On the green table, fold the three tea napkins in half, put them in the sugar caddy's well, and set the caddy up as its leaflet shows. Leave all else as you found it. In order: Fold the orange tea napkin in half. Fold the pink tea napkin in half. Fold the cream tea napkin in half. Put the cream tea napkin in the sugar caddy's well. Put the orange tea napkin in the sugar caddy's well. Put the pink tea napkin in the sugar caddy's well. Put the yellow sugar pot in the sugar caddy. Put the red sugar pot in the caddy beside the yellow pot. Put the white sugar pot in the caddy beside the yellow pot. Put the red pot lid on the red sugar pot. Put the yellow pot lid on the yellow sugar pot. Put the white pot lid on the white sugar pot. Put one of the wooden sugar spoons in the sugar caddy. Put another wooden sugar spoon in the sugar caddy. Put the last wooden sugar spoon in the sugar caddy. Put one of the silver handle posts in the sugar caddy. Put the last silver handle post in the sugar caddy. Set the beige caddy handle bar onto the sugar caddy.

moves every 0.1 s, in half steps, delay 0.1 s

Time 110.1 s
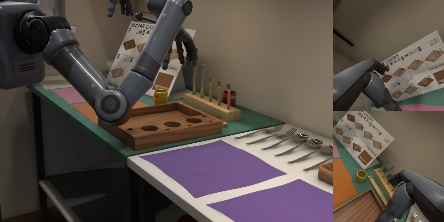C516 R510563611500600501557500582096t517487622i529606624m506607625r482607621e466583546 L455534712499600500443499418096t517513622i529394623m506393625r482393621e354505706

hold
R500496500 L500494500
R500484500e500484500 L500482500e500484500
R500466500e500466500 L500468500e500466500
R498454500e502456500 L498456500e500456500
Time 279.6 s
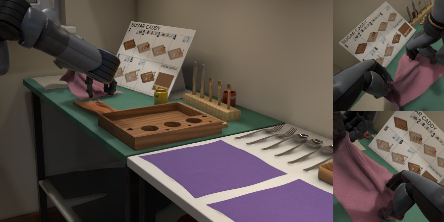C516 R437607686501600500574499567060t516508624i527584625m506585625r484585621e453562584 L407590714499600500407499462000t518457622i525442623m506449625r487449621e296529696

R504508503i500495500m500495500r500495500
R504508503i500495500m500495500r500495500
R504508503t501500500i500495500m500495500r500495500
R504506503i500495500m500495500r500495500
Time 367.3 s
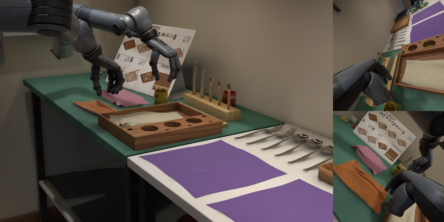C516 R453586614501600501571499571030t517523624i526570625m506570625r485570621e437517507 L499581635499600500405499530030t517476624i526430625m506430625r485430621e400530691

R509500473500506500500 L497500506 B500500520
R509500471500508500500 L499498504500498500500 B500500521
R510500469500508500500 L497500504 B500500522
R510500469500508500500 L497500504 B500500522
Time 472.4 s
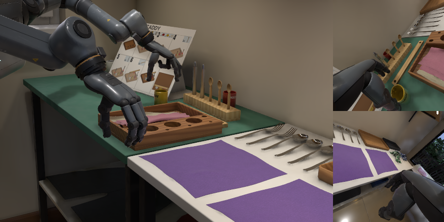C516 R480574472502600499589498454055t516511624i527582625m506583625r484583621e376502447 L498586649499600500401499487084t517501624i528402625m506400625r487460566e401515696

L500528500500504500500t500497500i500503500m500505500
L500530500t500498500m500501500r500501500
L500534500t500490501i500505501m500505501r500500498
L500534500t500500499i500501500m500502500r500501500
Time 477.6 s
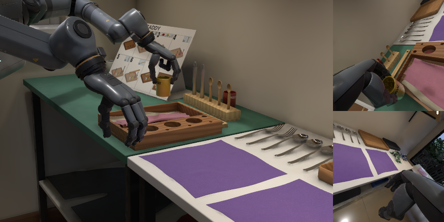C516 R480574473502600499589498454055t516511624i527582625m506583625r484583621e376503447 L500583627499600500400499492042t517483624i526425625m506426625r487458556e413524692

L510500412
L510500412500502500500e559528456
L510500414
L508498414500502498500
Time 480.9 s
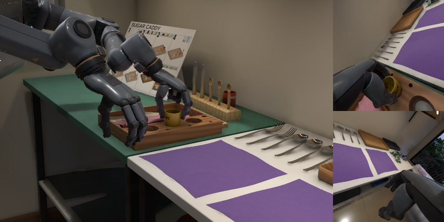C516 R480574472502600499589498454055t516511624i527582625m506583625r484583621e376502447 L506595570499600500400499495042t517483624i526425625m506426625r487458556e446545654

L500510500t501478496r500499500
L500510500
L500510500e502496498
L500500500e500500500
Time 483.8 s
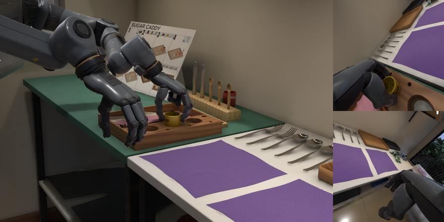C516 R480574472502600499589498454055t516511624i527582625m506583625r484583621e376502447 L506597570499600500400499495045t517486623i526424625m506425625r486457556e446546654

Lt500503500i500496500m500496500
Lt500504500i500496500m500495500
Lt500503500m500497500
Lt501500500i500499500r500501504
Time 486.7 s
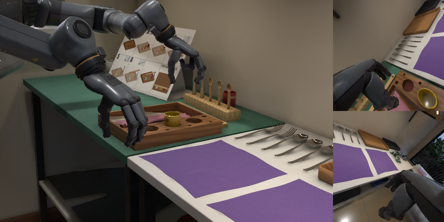C516 R480574472502600499589498454055t516511624i527582625m506583625r484583621e376502447 L517572588499600500401499488060t517491624i527415625m506415625r487460567e444534663

L551478564500486498500
L551480564500486498500e501482504
L553480565500486498500i500501500m500501500
L553480565500484498500t500499500
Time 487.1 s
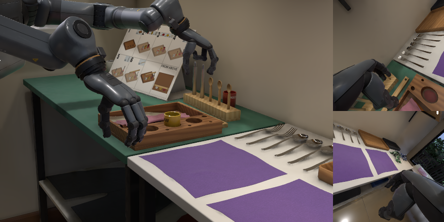C516 R480574472502600499589498454055t516511624i527582625m506583625r484583621e376502447 L529568602500600500402500478058t517490624i527416625m506416625r487460567e444531665

L549488566500484500500
L547492568500486498500
L546496571500486498500i500501500
L544500573500486498500
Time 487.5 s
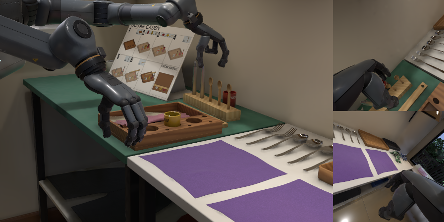C516 R480574472502600499589498454055t516511624i527582625m506583625r484583621e376502447 L540565617500600500406500467057t517490624i527417625m506417625r487460567e444530664

L543502575502486498500e503490496
L544502573502486498500t500499500
L544502573500484498500m500501500
L540506570500484498500
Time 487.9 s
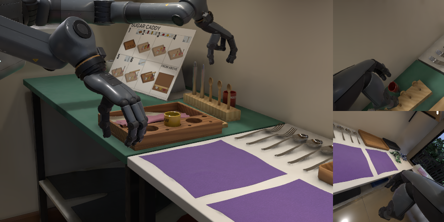C516 R480574473502600499589498454055t516511624i527582625m506583625r484583621e376503447 L549565633501600501410501457056t517489624i527418625m506417625r487460567e445528663

L535520561500488498500
L528536548500490498500
L519554532502492498500
L511562518502494498500
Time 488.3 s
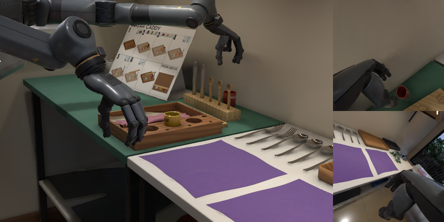C516 R480574473502600499589498454055t516511624i527582625m506583625r484583621e376503447 L557569646501600501414502449055t517489624i527418625m506418625r487460567e447529659

L506552509500496498500
L503534507
L500516502500498500500
hold
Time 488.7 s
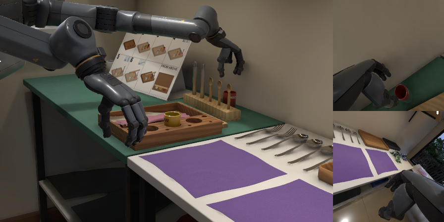C516 R480574472502600499589498454055t516511624i527582625m506583625r484583621e376503447 L559580649502600502416503446055t517489624i527418625m506418625r487460567e448534657

hold
hold
L502502502
L502508502
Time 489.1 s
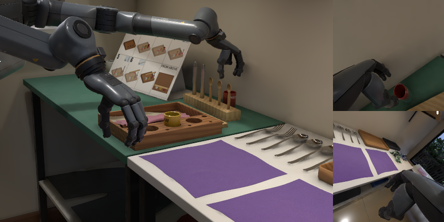C516 R480574472502600499589498454055t516511624i527582625m506583625r484583621e376503447 L559581649502600502416502445055t517489624i527418625m506418625r487460567e448534656

L500516500
L502522500
L502526500
L502528500500502498500
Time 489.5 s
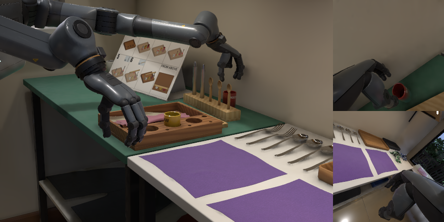C516 R480574472502600499589498454055t516511624i527582625m506583625r484583621e376503447 L559584649502600502416502445055t517489624i527418625m506418625r487460567e448536655

L502530500e500506498
L502528500
L502524500
L500524500
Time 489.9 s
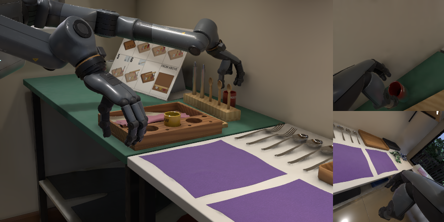C516 R480574473502600499589498454055t516511624i527582625m506583625r484583621e376502447 L560590649502600502416503446055t517489624i527418625m506418625r487460567e448537654

L500518500
L500512500
hold
hold
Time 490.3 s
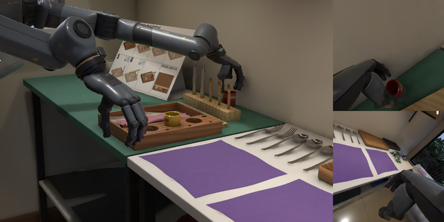C516 R480574472502600499589498454055t516511624i527582625m506583625r484583621e376502447 L560594649502600502416503446055t517489624i527418625m506418625r487460567e448539653

hold
L500502502
hold
L500504500
L500508500
L498510500
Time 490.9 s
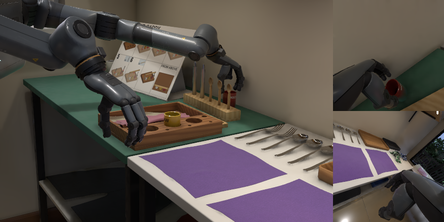C516 R480574473502600499589498454055t516511624i527582625m506583625r484583621e376502447 L560595649503600502416503446055t517489624i527418625m506418625r487460567e448539653

L498510500
L500510500
L500512500
L500512500
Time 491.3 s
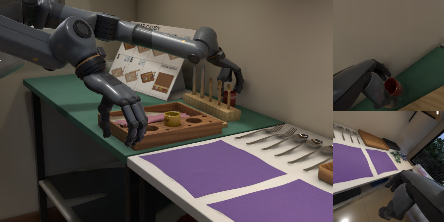C516 R480574472502600499589498454055t516511624i527582625m506583625r484583621e376502447 L560597649503600502416503446055t517489624i527418625m506418625r487460567e448540653

L500510500
L500508500
L500506500
L500504500
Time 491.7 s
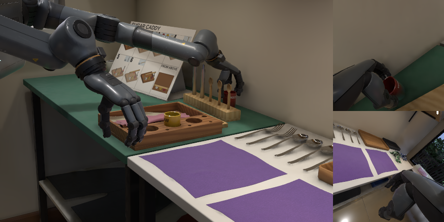C516 R480574472502600499589498454055t516511624i527582625m506583625r484583621e376502447 L560599649502600502416503446055t517489624i527418625m506418625r487460567e448542652

hold
hold
hold
Lt500496500i500504500m500505500
Lt500495500i500505500
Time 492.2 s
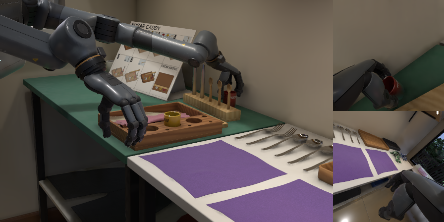C516 R480574472502600499589498454055t516511624i527582625m506583625r484583621e376502447 L560600649503600502416503446055t517489624i527418625m506418625r487460567e448542652

Li500505500m500505500
Lt500496500i500505500m500505500
Lt500501500i500505500m500505500
Lt500498500i500501500m500502500
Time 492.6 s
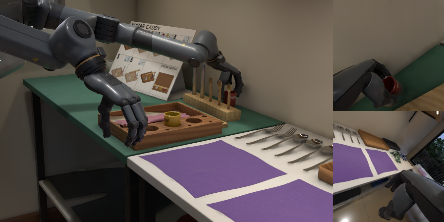C516 R480574472502600499589498454055t516511624i527582625m506583625r484583621e376502447 L560600649503600502416503446046t517485624i526423625m506423625r487460567e448542652

Lt500488498i500504499m500504498r500500498
Lt501479497i500507499m500507498r500500497
Lt501478496i499509498m500509497
Lt502478496i499511498m500512497r500500497
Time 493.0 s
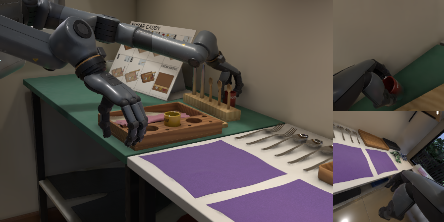C516 R480574472502600499589498454055t516511624i527582625m506583625r484583621e376502447 L560600649503600502416503446043t517483623i526424625m506424625r487460564e448542652

Lr500500497
Lr500500497
Lr500500497
hold
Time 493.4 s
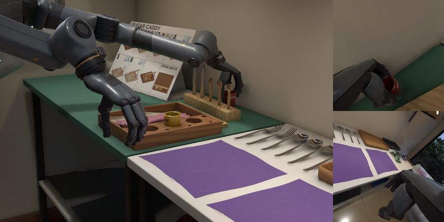C516 R480574472502600499589498454055t516511624i527582625m506583625r484583621e376502447 L560600649503600502416503446043t516483623i526425624m506424625r487460561e448542652

Lr500499497
L498496500
L498486500
L500468500r500499499
L500446498
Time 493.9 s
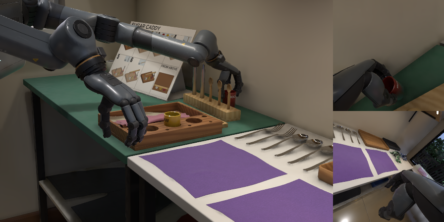C516 R480574472502600499589498454055t516511624i527582625m506583625r484583621e376502447 L559599649502600502416503446043t516483623i526425624m506424625r487459558e448541653

L498430500
L498424500
L498422500e504462511
L498420500
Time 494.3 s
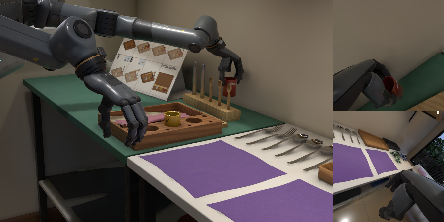C516 R480574472502600499589498454055t516511624i527582625m506583625r484583621e376502447 L559587649503600502416503446043t516483623i526425624m506424625r487458557e448536655

L496422497
L495428495
L491438484500506500500
L480462464500514502500
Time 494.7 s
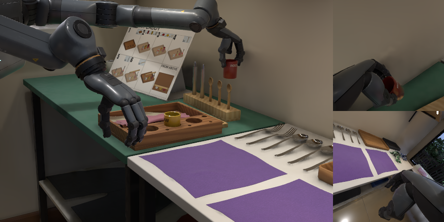C516 R480574472502600499589498454055t516511624i527582625m506583625r484583621e376502447 L559569649503600502416503446043t516483623i526425624m506424625r487458557e448529657

L473480446500520500500
L469492437500522500500e485498526
L466496431500524500500e488498522
L464498430500524500500t504478495r500499499e489504518
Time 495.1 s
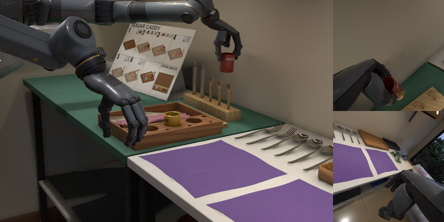C516 R480574473502600499589498454055t516511624i527582625m506583625r484583621e376502447 L554563638503600502410503458043t516483623i526425624m506424625r487458557e446528662

L464498430500524502500e492502513
L466498431498526502500
L466504433498526500500
L465512435500524500500
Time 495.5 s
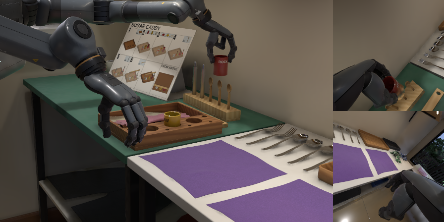C516 R480574472502600499589498454055t516511624i527582625m506583625r484583621e376503447 L546563623503600501403503475042t518483623i526424624m506425625r486457556e444528665

L465522437500522500500t501478496m500511497
L467528437500522500500
L467530437500522502500
L467530437500522502500e501508496
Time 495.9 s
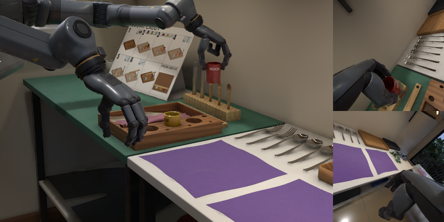C516 R480574472502600499589498454055t516511624i527582625m506583625r484583621e376503447 L539567609504600500400504492042t518483623i526425624m506425625r486457556e443531666

L467530437500522500500
L465530437500524500500
L465532437498522500500
L468532441498520500500
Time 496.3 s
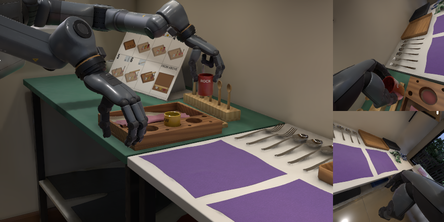C516 R480574472502600499589498454055t516511624i527582625m506583625r484583621e376502447 L531574595503600500401503510042t518483624i526425624m506425625r486457556e443534665

L467538445500518500500
L470542452500512500500
L478542463500508500500
L489534482
